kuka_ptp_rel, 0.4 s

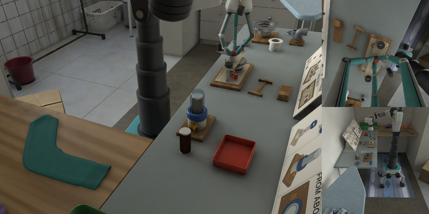R joints 65 46 -76 117 -107 94 84, 388 -120 930, 0 0 -100, -96 27 0, 11, tips 0 -10 197, 12 8 198, -10 3 198. Torso joints 433. Base. Camera 543 -1125 1377, -34 76 -56, 92 38 -5

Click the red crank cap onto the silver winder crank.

PTP_REL {A1 0.11, A2 -0.01, A3 0.11, A4 0.10, A5 0.13, A6 0.17, A7 0.09}
GRIP(15.2)
SET_index({index_x 1.4, index_y -3.4, index_z -0.4})
SET_middle({middle_x 1.1, middle_y -0.4, middle_z -0.9})
